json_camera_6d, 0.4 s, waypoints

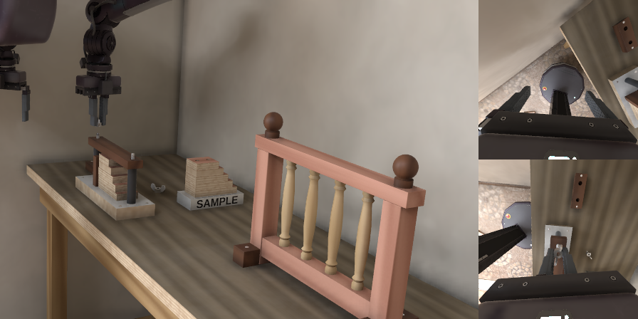R -376 -103 1765, -7 97 24, 74 -11 67, 16. L -636 -121 1792, -7 97 24, 99 9 -10, 110. Base. Camera 540, 7 -97 -24
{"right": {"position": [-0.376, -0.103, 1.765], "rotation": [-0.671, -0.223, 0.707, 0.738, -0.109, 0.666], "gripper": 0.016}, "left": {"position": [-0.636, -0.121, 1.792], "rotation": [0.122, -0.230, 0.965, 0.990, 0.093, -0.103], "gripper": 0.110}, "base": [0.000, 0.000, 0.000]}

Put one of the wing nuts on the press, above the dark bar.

{"right": {"position": [-0.377, -0.085, 1.770], "rotation": [-0.670, -0.225, 0.707, 0.739, -0.111, 0.665], "gripper": 0.000}, "left": {"position": [-0.636, -0.121, 1.792], "rotation": [0.122, -0.231, 0.965, 0.990, 0.093, -0.103], "gripper": 0.110}, "base": [0.000, 0.000, 0.000]}
